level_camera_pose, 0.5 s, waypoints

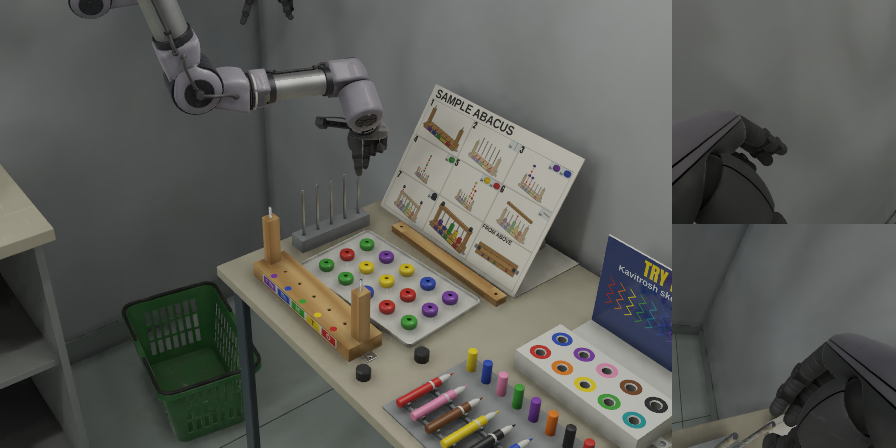R 47 923 1610, 0 100 1, 15 -1 99, 15, tips 15 32 124, 22 62 125, 5 62 125, -11 40 66, -27 37 59. L -174 758 2058, 0 100 0, -93 0 -36, 96, tips 15 12 123, 26 -105 124, 5 -106 125, -16 -106 122, -40 -102 103. Base. Camera 1073, 0 55 83, 100 0 0
R512731652500600501515499599015t500500500i500500500m500500500r500500500l500500500 L456690764500600500407500464096t500500500i500500500m500500500r500500500l500500500 B500500500

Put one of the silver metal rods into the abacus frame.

R512748652500600502516498599011t500503500i500497500m500498500r500500499l500500499 L457689764
